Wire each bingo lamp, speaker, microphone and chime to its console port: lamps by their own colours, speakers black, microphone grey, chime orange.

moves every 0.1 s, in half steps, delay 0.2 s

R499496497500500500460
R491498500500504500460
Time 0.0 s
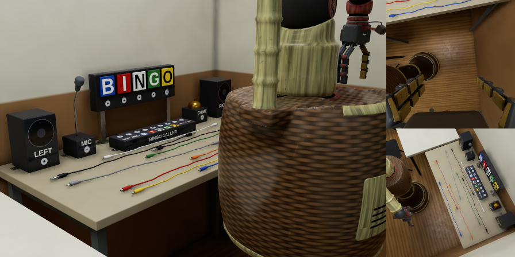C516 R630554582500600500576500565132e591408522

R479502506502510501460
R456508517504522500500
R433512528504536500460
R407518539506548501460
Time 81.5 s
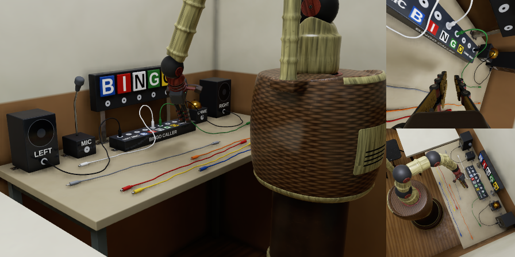C516 R497602658517581556526441576020e528454594

R556502503495598538500
R556502503495598533500
R555504500497598530500
R554506499498598528500
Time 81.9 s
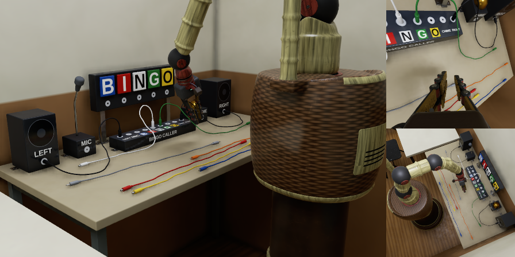C516 R506603659524588540578458545020e534451601

R551510500498596528500
R548518501497594530500
R548526501497590530500
R543532503499576529500
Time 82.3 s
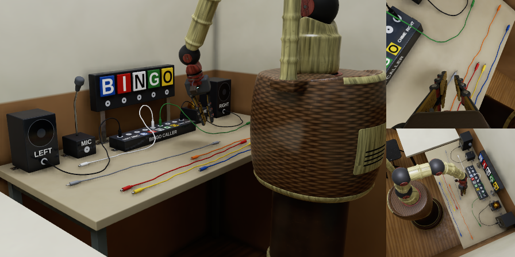C516 R518606659525595517594480473020e540450608

R537532502501558525500
R529524501502538519500
R522516500503522512500
R511506501503508508500
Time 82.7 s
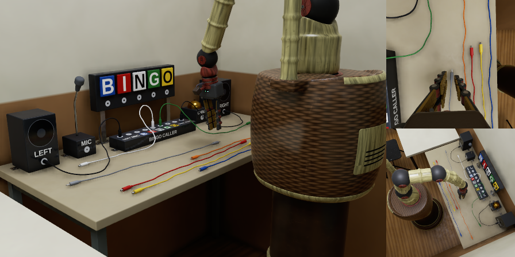C516 R525612660513599507574495433020e549452615

hold
hold
hold
R503498499
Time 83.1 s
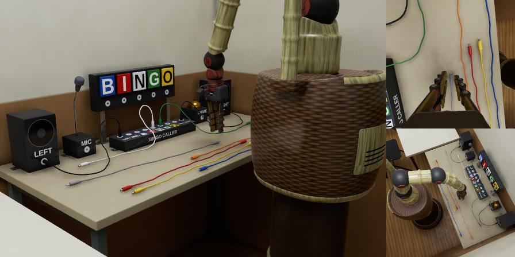C516 R528614660507599507567500426020e552452616

hold
R504500497
hold
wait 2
R494508490497500501500
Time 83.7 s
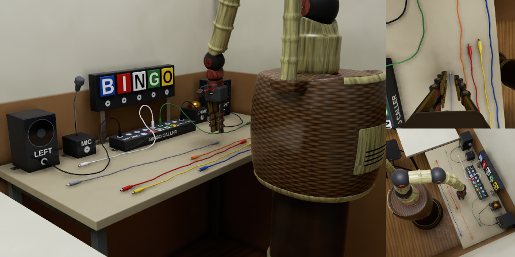C516 R528615660508599507567500426020e552453616

R486520482496502505500
R480536477494502508500
R479546479494502508500
R487546485
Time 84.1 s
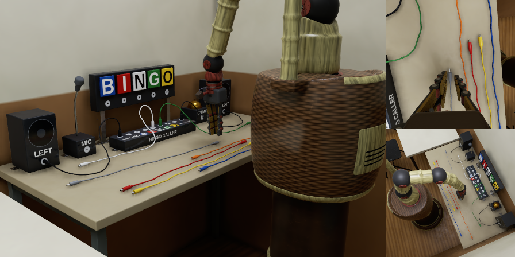C516 R526618657506600505567499425020e550454617

R496538494498500504500
R500526500
R503516499
R506512496
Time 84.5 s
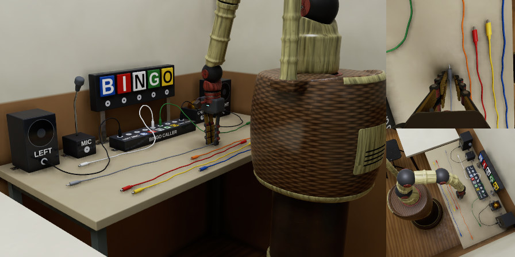C516 R523627655503600502566500425020e547461620

R506512496501500498490
R506512496501500498490
R506512496501500498490
hold
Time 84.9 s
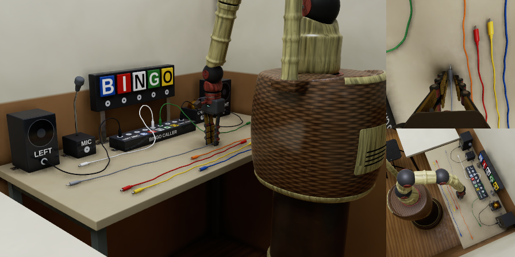C516 R523627655502600502566500425020e547462621

hold
R506512496501500498491
R508510493499500497494
R508510493499500497494
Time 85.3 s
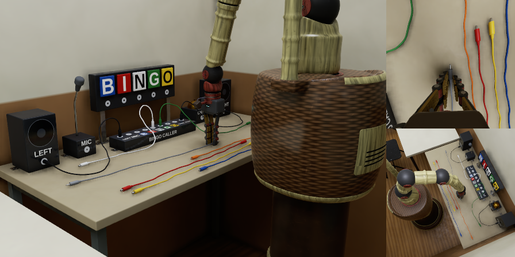C516 R523628656502600502566501425011e547463621

R508510493499500497494
hold
hold
hold
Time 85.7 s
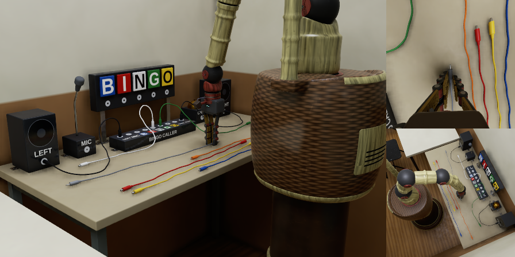C516 R523628656502600502566501425011e547462621

hold
hold
R509502491e502508496
R508492493e504500493
R504472493
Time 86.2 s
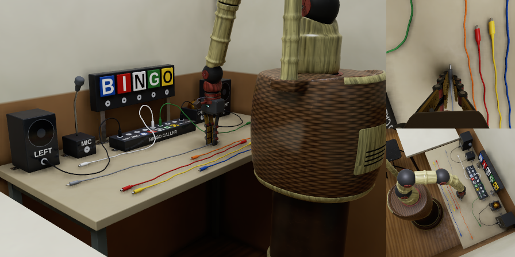C516 R523628656502600502566501425010e547462621

R490450497498500499500
R474438498493504501500
R457436497485508504500
R438442499476518513500
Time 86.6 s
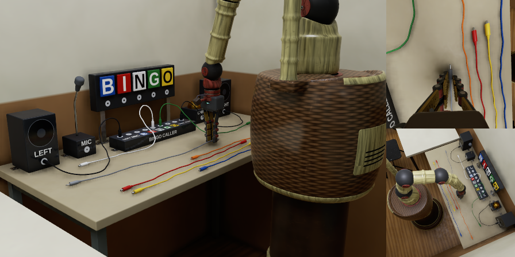C516 R523624655503600502566500425010e548459618

R426450497471528524500
R419458496470538534500
R419460498472546544500
R417460497475550552500
